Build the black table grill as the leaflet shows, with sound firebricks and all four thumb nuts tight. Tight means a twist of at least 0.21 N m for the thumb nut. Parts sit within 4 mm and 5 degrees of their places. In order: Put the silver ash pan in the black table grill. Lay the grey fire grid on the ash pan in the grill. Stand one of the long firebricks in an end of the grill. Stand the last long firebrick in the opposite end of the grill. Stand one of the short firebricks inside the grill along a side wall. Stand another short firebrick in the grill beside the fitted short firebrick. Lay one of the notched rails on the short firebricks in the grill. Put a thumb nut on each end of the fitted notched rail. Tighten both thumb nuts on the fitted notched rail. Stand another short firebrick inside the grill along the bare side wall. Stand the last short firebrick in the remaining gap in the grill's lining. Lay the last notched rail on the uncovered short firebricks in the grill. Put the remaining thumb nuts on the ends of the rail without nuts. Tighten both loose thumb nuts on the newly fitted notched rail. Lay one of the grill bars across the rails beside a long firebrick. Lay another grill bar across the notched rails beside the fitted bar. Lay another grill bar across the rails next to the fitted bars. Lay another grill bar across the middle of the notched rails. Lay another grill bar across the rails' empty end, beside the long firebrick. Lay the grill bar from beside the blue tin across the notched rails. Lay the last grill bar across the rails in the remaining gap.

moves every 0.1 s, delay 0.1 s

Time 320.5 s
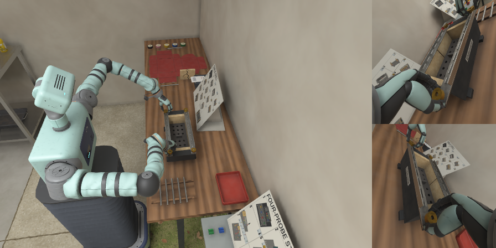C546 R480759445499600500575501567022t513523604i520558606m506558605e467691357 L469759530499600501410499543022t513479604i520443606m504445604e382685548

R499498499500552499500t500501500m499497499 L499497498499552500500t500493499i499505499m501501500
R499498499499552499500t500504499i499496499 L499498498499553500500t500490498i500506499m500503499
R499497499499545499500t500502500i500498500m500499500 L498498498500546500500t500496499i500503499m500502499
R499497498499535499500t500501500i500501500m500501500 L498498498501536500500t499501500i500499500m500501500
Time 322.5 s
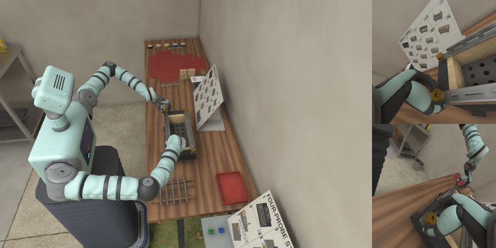C546 R480758445500600500460500592026t513520605i520559606m505559605e466701357 L469758529500600499430499429027t513481604i520441606m505441605e388691547

R498499499500505500500t500504499i499497499m500499499 L498498499501504500500t500497499i500501499m500500499
R498498499499524499500t501510497i499495498m500497498 L498498499501524500500t501491498i499503499m500501499
R499498498499540499500t501515496i499493498m500494498 L498498499500540500500t501485496i499505498m500504498
R499498498500548499500t502514496 L498498499500548500500t501485496i499506498m500505498
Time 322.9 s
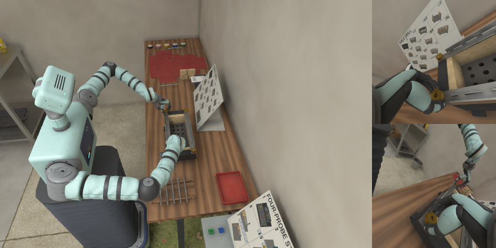C546 R480759445500600499476501597021t512523604i520557605m505558604e466701357 L469758529500600500419500441022t514479604i520445605m505443604e388691547

R498498499501546500500t503514496i499491498m500493498 L499498500500547500500t500485496i499508498m500507498
R498498499501542500500i499490498e501487502 L499498501500544500500m500508498
R499498499501541500500 L499498501500541500500
R499498499501540499500 L500498501500539499500
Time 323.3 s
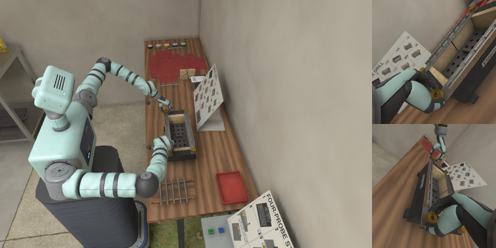C546 R480759445499600499542501591020t512525604i521557605m505557605e467689354 L469759529499600500400499506020t515477604i520445605m505444604e381685548

R499498499501541499500 L500498501500540499500t498486496
R499498500500546499500t503511497i498492498m500494499 L500498501500546499500
R500498500500550499500t502509498i498493498m500495499 L501497500499551499500t497488497i499507498m499506498
R500498500500552499500t502508498m500496499 L501497500499553499500i499506498m500505498
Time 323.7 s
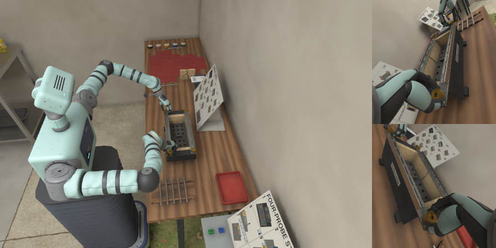C546 R480759445499600500589501545020t513525604i521557606m505557605e467691361 L469758529499600501425499566020t515477604i520445605m506444605e383689548

R500497499499550499500t501506499i499496499m500498499e491490546 L501498499500551500500t498492498i499504499m500504499
R500497499499542499500t500502499i500499500m500499500 L501498499500542500500t499498500i500501500m500501500
R500497499499531499500t500501500i500501500m500501500 L501497499500531500500t500501500i500499500m500499500
R499498498499517499500t501500499i500502500m500502500 L501497498500517500500t500501500
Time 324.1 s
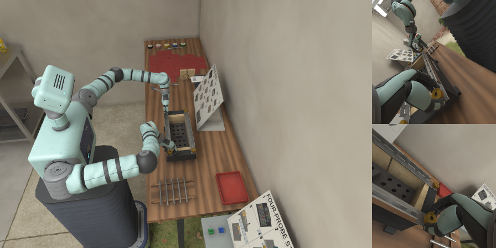C546 R480759445499600500598501479022t512522604i520557606m506556605e463688378 L469758529500600500483500598022t515478604i520444606m505443605e396699545

Rt501500500i500503500m500503500 L500498498t500502500i500499500m500498500
Rt501499500i500504500m500504500 Lt500502500i500498500m500497500
Rt501499500m500502500 Lt500502500
R499498499500498500500 L499498499500498500500
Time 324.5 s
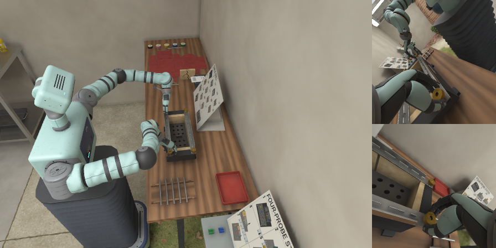C546 R480758445500600500595500470027t512521605i520560606m506560605e462687383 L469758529500600500492500600026t515480605i520442606m505441605e400701543

R499498499500489500500t501499499 L499498499500489500500t499501500i500499500
R499499499500476500500t501500500 L499498499501477500500t498501500i500499500
R499499499501462500500 L498498498501462500500
R499498498501451501500t500499500 L498498498500451499500
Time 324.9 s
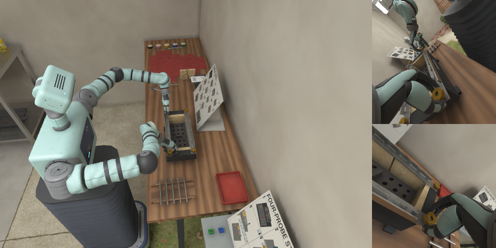C546 R480758445500600499600500495028t513520604i520562606m506560605e464688378 L470758529499600501467499594029t514481604i520440606m505440605e396699545

R499498498500446500500 L499498498500446499500
R499499498501447500500i500499500e503506461 L499498499500447499500
R500499498501452500500t500499500 L499497499500453499500
R500499499501457501500 L499498498500459499500
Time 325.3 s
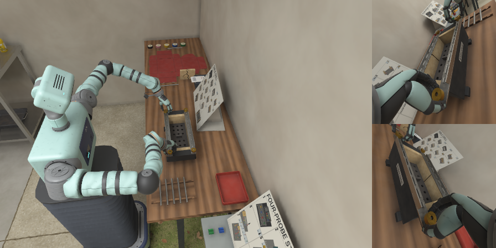C546 R480758445500600499574501567029t513519604i520561606m506560605e467692360 L469758529499600501410498543029t513482604i520440606m505440605e383689548

R499500499500460501500e501489492 L499499498500460499500t499500500
R499499499500460501500 L499498499500460499500
R500497500501459501500m500501500e499511496 L500497499500458499500
R501497500501455501500e497537499 L500497499501454499500
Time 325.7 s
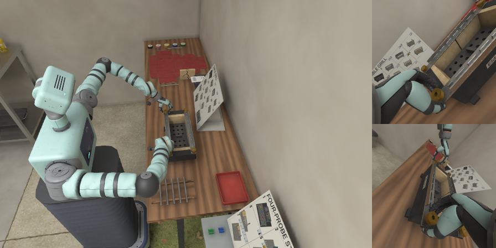C546 R480759445500600498521502598029t513519604i520561606m506560605e467689354 L469759529499600499401499483029t513482604i520440606m505440605e381685548

R500499498501450501500i500498500m500499501 L500497498501449499500t500499500i500502500m500501500
R499499498502456501500t500504500i500495499m500496500 L500498498501457500500
R499498500501470500500i500495500m500495500 L500498499501472500500t501494499i499504499m500503499
R498499500500492500500 L499499499501492500500t500497500i500503500m500503500
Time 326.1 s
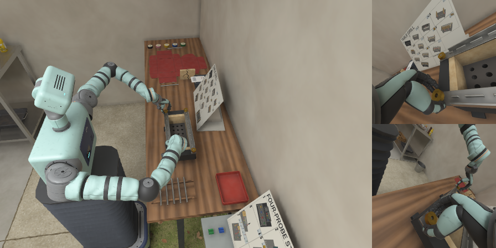C546 R480758445500600500457500590026t513520604i520558605m506559605e465703358 L470758529500600499432500426027t513481604i520442606m505441605e389692547

R497498500500513500500t500501500i499499500m500499500 L498498499501512501500t500496500i500502500m500501500
R498498498499531499500t500507498i499497499m500497499 L498498499501530501500t501490498i500504499m500503499e484485504
R499499498499545499500t501514496i499494498m499494497 L498498499500545500500t501484496i499507498m500505498
R500499498500548499500t501514496 L499498499500549500500m500506498
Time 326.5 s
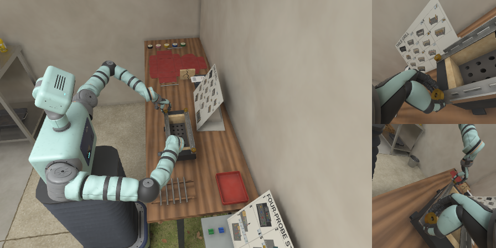C546 R480759445500600498483502599022t513523604i520556605m506558605e466701356 L469758529499600500415499447021t514478604i520445605m505443605e387690548

R499498498501545500500t501513497i499492498m499491497e501479497 L499498500500547500500t500486496i499508498m500508498
R499498499501543500500e499501499 L499498500499544500500t499487496
R500498499501542499500t501511497m500490497 L500498500500541499500
R501498498501540499500 L500498501500539499500t498487496e503510500
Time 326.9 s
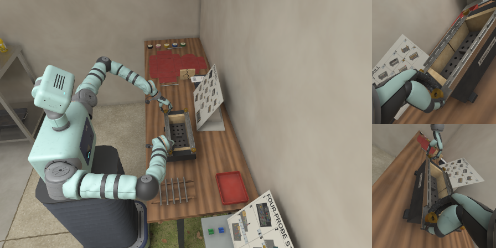C546 R480759445499600499549502587019t513524604i520555605m505557605e467693353 L469759529499600500401499513019t515476604i520446605m506444605e382684548

R500498498501543499500m500491497 L500498501500543500500t498488496i499506498m499506498
R500498498500549499500 L501498500499549499500t497489497i499506499m499505498
R500498499499552499500t499510497m500492497e497493540 L501497500499552499500t497490497
R500498498499552499500t499508498i499493498m500493498 L501497499499553499500t497491498i499505499m500504499
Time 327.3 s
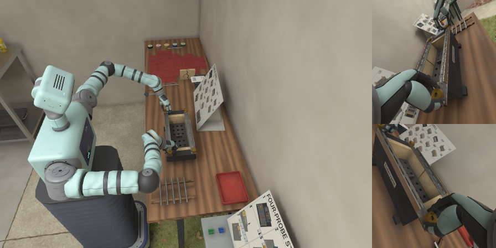C546 R480759445499600501593501536020t514524604i520556605m505557605e466695362 L469759529499600500431499573019t515476604i520445605m505444605e385691548

R500497498499546499500t499504499i499497499m500497499 L501497499499547499500t498496499i499503499m500502499
R500497498499537499500t500501500i500501500m499500500 L501497499500538500500t500501500i500500499m500501500
R499497497499517499500t501500500i500502500m500502500 L501497498501518500500i500500499m500499500
R499498498500493499500t501500500i500503500 L500497498500493500500t500502500i500499500m500499500
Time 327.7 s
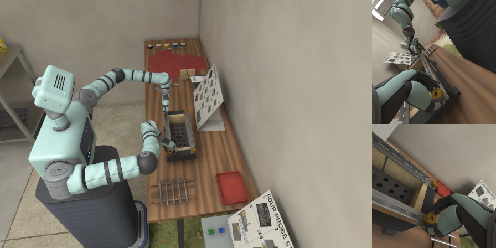C546 R480759445499600500597501475022t514522604i520556605m505557605e463691379 L469758529500600500486500599022t516477604i521443605m505443605e398700544

R499498498500471500500t500499500i500503500m500503500 L499497498500471500500t499502500i500499500m500498500
R498498498500455500500i500503500 L499498498501456500500t499502500i500498500m500498500
R499499498500447500500t499499499e507509455 L499498499501448499500t500502500
R499499498500445500500 L499498499500445499500
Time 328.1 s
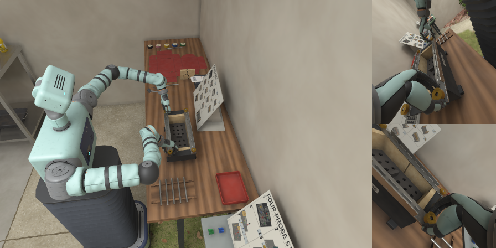C546 R480758445499600499597501523027t515521604i520560605m505560605e465694370 L469759529499600501441498581026t515480604i521442605m505441605e390697547

R499498499501449500500t499499500 L499498499500450499500
R499498499501454500500t499499500 L499498498500457499500t499501500i500499500
R500499499501458501500t499499501 L499498498500460499500t498501500i499499500m500499500
R500499499501459501500t499499500 L499498498500460499500
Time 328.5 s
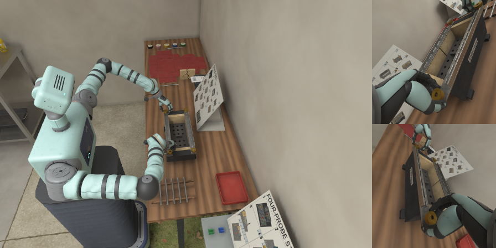C546 R480759445500600498556502583028t514520604i521560605m505560605e467695355 L469759529498600501402498521028t515481604i521441605m505441605e382686548

R500498500501457500500 L500498499500458499500
R500497500501455500500e498519502 L500497499500454499500i500499500
R500497500501450500500 L500497499501449499500
R499498499502452501500t500503500i499496500m500495500 L500497499502452499500t499496500i500504500m500504500
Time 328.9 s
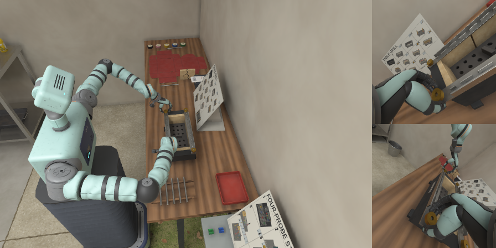C546 R480758445501600498494502600029t513519604i521560605m505561605e466697353 L469758529499600499410499456029t513481604i520440605m505440605e383687548

R499499499502464501500 L500499499502465500500
R499499500501479501500t500504500i500496500m500498500 L500499499501480500500m500504500
R498499500500491500500t499500500i500500499m500499499 L499498499501491500500i500499500m501500500
Rt500504499i500498499m500497498 L498498499t501492498i500501499m500501499
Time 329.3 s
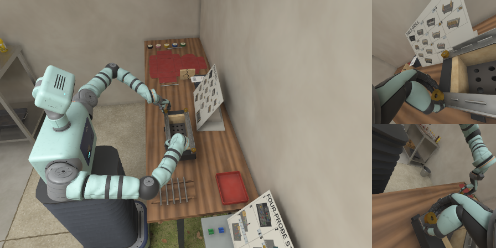C546 R480759445499600500449500586023t513521604i520557605m505558606e465705361 L470758529501600500439500421024t512480605i520444605m505444605e391694547

R499498498t500509498i499497499m500495498 Lt502486496i499504499m500504498
Rt501508499m500496499 L499499499500500501500
Rt501507499m500495499 Lt501487496m500505498
Rt501508498i500496499m500494498 Li500504499
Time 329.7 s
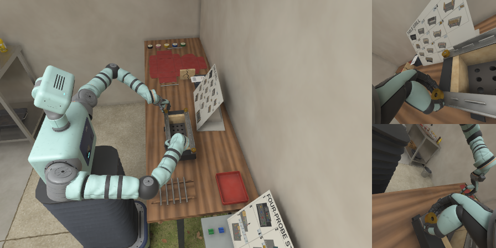C546 R480759445500600500449500586021t513523604i520556605m505557605e465705361 L469758529500600500440500420021t513477604i519444605m505444604e392694546

Lt501485496i500506499m500507498
Rt501509498i500495499m500493498
Li499505499
R500499500
hold
Rt500510497
Rt500512497m499493498
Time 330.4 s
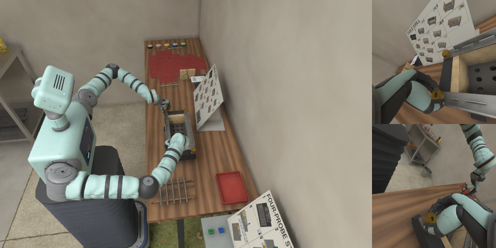C546 R480759445500600500449500586020t513523604i520555604m506556605e465705361 L469758529500600500440500420020t513477604i520445605m505444604e392694546

R500499499500501500500t500515496i499494499m499492497 L499498500500501500500
R500499499500509500500t500514496 L499498500500509500500
R500499499500519500500t500514496m500491497 L500498500500519500500
R500499499500533499500t500512496m500492497 L499499500500533500500
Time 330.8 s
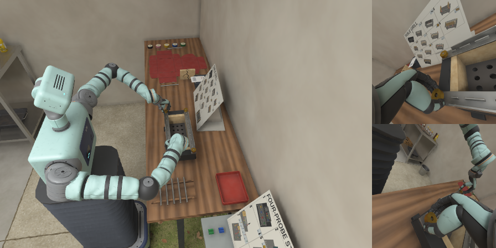C546 R480759445500600500457500590019t514523604i520555605m505556605e465705360 L469758529500600500432500427020t514477604i519445605m505445604e391694547

R500500499500546499500t500511497i499495499m500493498 L499499500500545500500t499485496m500505498
R500499498500549500500t499510497i499496499m500494498 L499499499500549500500
R499499498501545501500t499509498e502482496 L499499499499547500500
R500500498501543500500t499508498e500503500 L500499500499543500500
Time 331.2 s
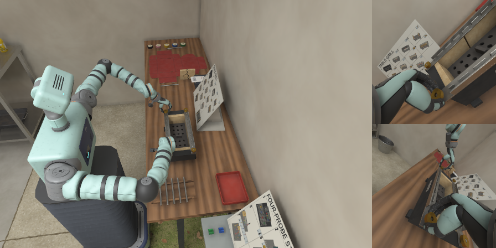C546 R480759445500600499521501598020t513523604i520555605m506556605e466695353 L469759529499600500401499483020t513476604i520444605m506444605e382687548

R500499498501541499500 L500498500500541499500t499487496m499507498
R500499498501540499500i499497499 L501498500500539499500
R500499498500544499500t500508498i499496499 L501499501500542500500
R500499498500549500500 L501498500499549500500
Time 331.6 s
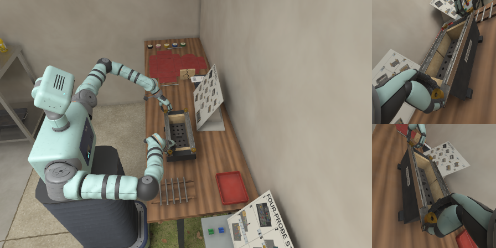C546 R480759445499600500574501567020t513523604i520556605m506557605e466697355 L469759529499600501410499543020t514477604i520444605m505444604e382686548

R500499499500552499500t500509498i499494499m499493498 L501498499499553499500
R500499499499552499500i499495499 L501498499499553499500t498488496m500505498
R500499498499545499500t500504499i500498499m500497499 L501498499499546500500t499495498i500502499m500502499
R500498497499536499500t500501500i500501500m501501500 L501498498500536500500t500501500i500499500m500500499
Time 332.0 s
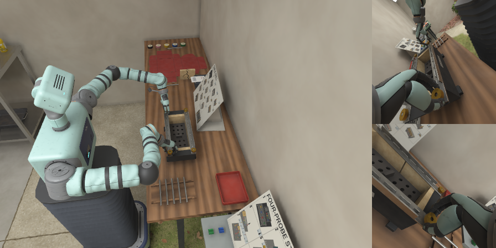C546 R480759446499600500600501497020t513522604i520555605m505556605e465697371 L469759529500600500466500594020t514477604i520444605m505444605e392698546

R499498498500515499500t500499500i500503500m501502500 L501498498501515500500m500499500
R499498498500490500500i500503500m500503500 L500497498501491500500t499502500i500499500m500498500
R499499498500469500500t500499499i500504500m500503500 L499497498500469500500t499502500i500498500m500497500
R498499498500454500500t500499499m500503500e507509462 L499498498500454500500m500498500
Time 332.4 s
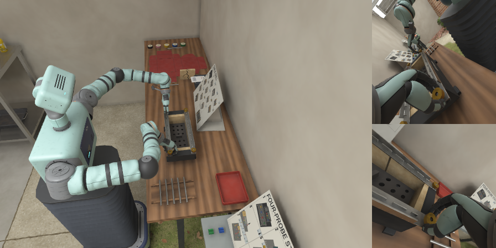C546 R481759445500600500599500489025t514520605i520557605m506558605e464695377 L469758529500600500473500596025t514479604i520442605m505442604e397700544

R498498498500447500500 L498498499500447500500
R499498498500445500500 L498498499501445500500
R499499499501449500500t499499500 L499498499501450499500t500501500
R500499499501456501500t499499501i500501500m499500500 L499498498500457498500t499501500
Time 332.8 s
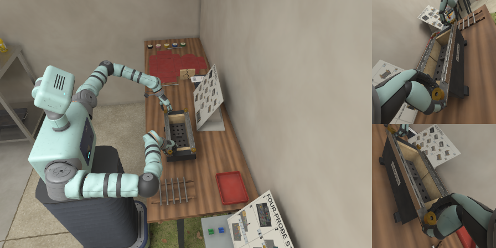C546 R480759445500600498579501562028t514519604i520560605m506560605e466698359 L469759530498600501413498549027t514480604i520441605m505441604e383690548

R500498499501459501500e500492485 L499499498499461499500i500499500m500499501
R500498499501458500500 L499499498499460499500t499501500
R500498500501457500500 L499498499500458499500
R500498500501455500500e497523502 L500498499501454499500m501499500
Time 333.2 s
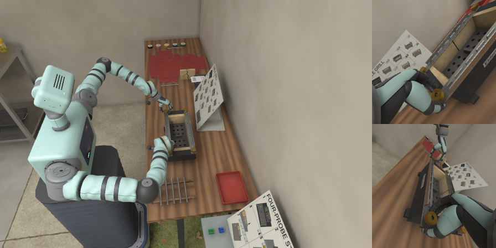C546 R480759445500600498526502596030t513518605i520560605m505561605e466696352 L469759529499600499401499489029t513481604i520440605m505440605e381685548

R500497499501450501500 L500497499501449500500
R500498499501453501500t500505500i500496500m500495500 L500497499501453500500t499496500i500504500m500505500
R499498500502466501500 L501498499502467500500m500505500
Li500504500
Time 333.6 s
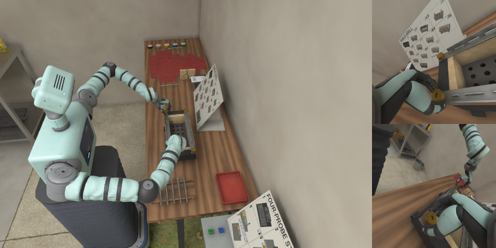C546 R481759445500600500459501591026t513520605i521559605m505559605e465705357 L469758529500600499430499428027t513480604i520441605m505441605e388692547

R498499499500507500500t500502499i499500500m500499499 L498498499501506500500t501498500i500499500m500500499
R498499499500526500500t500507498i499498500m500497499 L497498499501525500500t501491498i500501499m500501498
R499499498499541499500t501514496i499495499m500495498 L498499499500541501500t502485497i499504499m500504498
R499498498500548499500t502515496i499494499m500494498 L499498499500548501500t501485496i499506498m500505498
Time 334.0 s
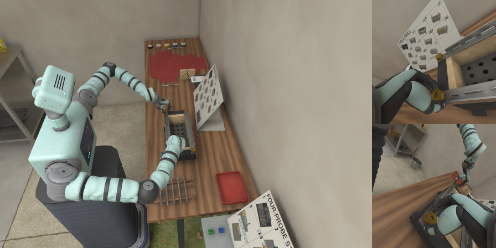C546 R481759445500600499478501597022t512523604i520558605m505557605e465705356 L469759529500600500418500442023t513478604i520443605m505443604e387692547

R498498499501547500500t503515496i499492498m500492497 L499498500500548500500t501486496i499507498m500507498
R498498499501544500500 L499498500499546499500m500508498
R499498500501542500500t504514496 L500498500499542499500
R499497500501540499500t504513496 L500498500500539499500i499507499
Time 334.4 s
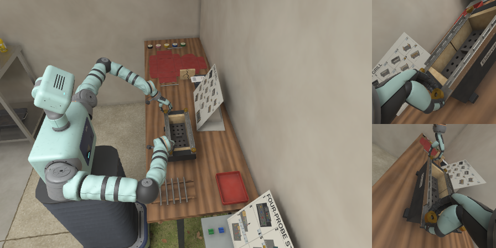C546 R480759445499600499545502589019t512525604i520557605m506556605e466696352 L469759529499600500400499509020t514477604i520444604m505444604e381685548

R499497500501542499500t504512496i499493498m499494498 L500498500500541500500t499487496
R499497500501547499500t503511497i499494499 L500498499500547500500
R499497500500551499500m499495499 L500498499499552499500
R499497501500552499500t502511497m500496499 L500498499498553499500
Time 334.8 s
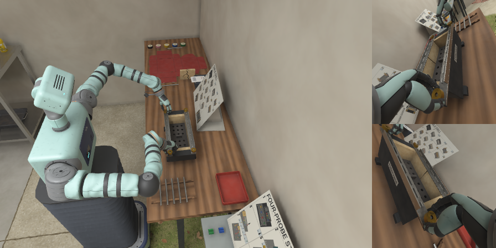C546 R480759445499600500591501541019t513524604i520557605m505555605e466698360 L469759529499600501427498568020t514477604i520444605m505444604e384690548

R500497501499549498500t501507498i499496499m500498499 L500498499499550499500t499492498i500504499m500504499
R500497500499540499500t501502500i500500499m500500499e492489539 L500497498500541500500t500499500i500501500m500501500
R500497499500528499500t501500500i500502500m500501500 L500497498500529500500t500501500i500499500m500499500
R500497499500514499500t501500500i500503500m500502500 L500498498500514500500t500502500
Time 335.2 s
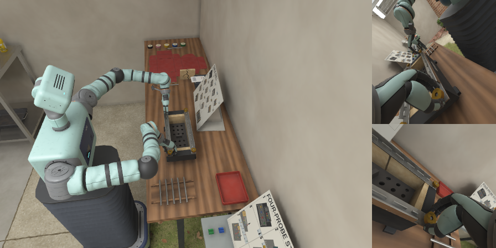C546 R480759445499600500597501477022t512522604i520557605m505555604e463695377 L469759529500600500485500599022t514478604i520443605m505443605e397700544

Rt502499499i500503500m500503500 Lt500502500i500498500m500498500
R499498499500501499500t502499499i500503500m500503500 Lt500502500
Ri500501500 Lm500498500
hold
